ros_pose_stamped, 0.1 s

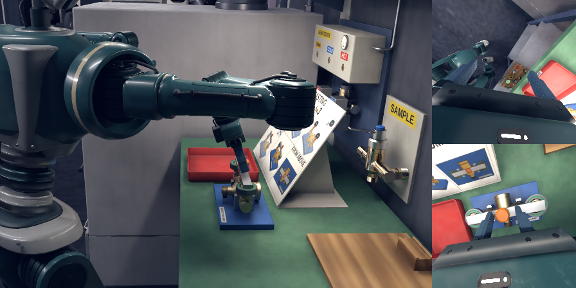R 389 -268 127, 24 -24 -94, -72 -70 0, 46. L 370 170 174, -2 1 -100, 89 -46 -2, 110. Base. Camera -455 -892 545, 72 61 -33, 65 -76 3
right_pose: {position: {x: 0.3885, y: -0.2684, z: 0.1266}, orientation: {x: 0.907, y: -0.383, z: 0.161, w: 0.067}}
right_gripper: {position: 0.0462}
left_pose: {position: {x: 0.3703, y: 0.1702, z: 0.1743}, orientation: {x: -0.855, y: -0.518, z: 0.005, w: 0.009}}
left_gripper: {position: 0.1100}
base: {forward: 0.0000, left: 0.0000, turn_left: 0.000}

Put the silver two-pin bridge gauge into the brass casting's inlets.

right_pose: {position: {x: 0.3884, y: -0.2682, z: 0.1265}, orientation: {x: 0.907, y: -0.383, z: 0.160, w: 0.067}}
right_gripper: {position: 0.0525}
left_pose: {position: {x: 0.3704, y: 0.1704, z: 0.1743}, orientation: {x: -0.855, y: -0.518, z: 0.005, w: 0.009}}
base: {forward: 0.0000, left: 0.0001, turn_left: 0.001}
